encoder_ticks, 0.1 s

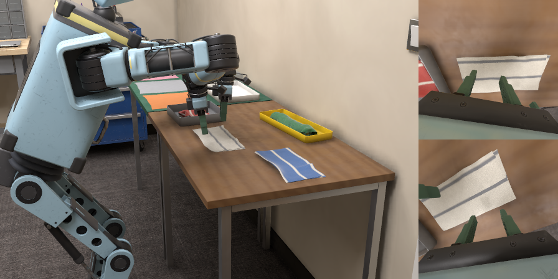R joints 127 19 -110 115 -100 70 -68, 430 -37 848, 15 3 -99, -25 -97 -7, 52. L joints 106 18 -82 83 -97 93 48, 533 61 852, -8 -3 -100, -27 -96 5, 51. Torso joints 388. Base. Camera -32 -1584 1381, 28 90 -34, 95 -30 -1
3488,2265,792,3352,914,2845,1276,52,3253,2257,1114,2989,944,3105,2592,51,388,0,0,2048

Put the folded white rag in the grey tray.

3498,2237,780,3325,932,2836,1214,52,3253,2232,1116,2958,946,3109,2649,54,386,0,0,2048
